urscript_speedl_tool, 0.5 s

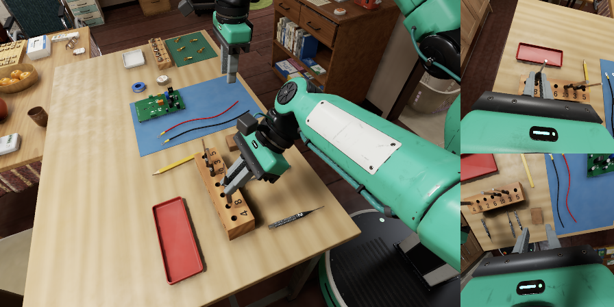R -31 337 534, -13 99 -5, -33 1 94, 35. L -35 426 275, -65 71 -27, -37 1 93, 11. Camera 583, -6 77 64, 100 8 0

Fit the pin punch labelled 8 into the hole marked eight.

speedl(in_tool([0.031, -0.140, 0.143, 0.02, 0.70, -0.08]), a=5) # right
rq_move(206) # right
speedl(in_tool([-0.034, -0.163, -0.038, -0.41, 0.01, 0.41]), a=5) # left
rq_move(255) # left
